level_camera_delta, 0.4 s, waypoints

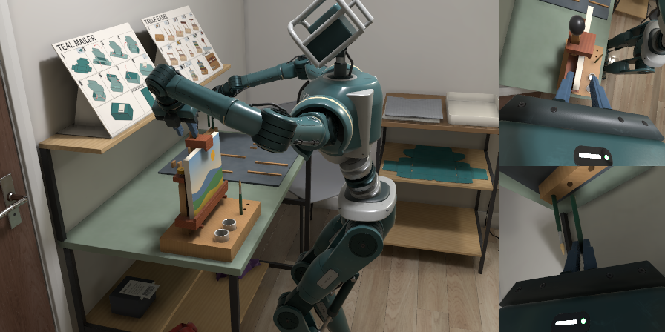R -199 673 2267, -62 58 52, -65 0 -76, 8. L -179 469 1345, 17 82 55, 95 1 -31, 32. Base. Camera 835, -1 39 92, 100 3 0

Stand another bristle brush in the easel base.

R516495356495458493492 L500500500 B500500500
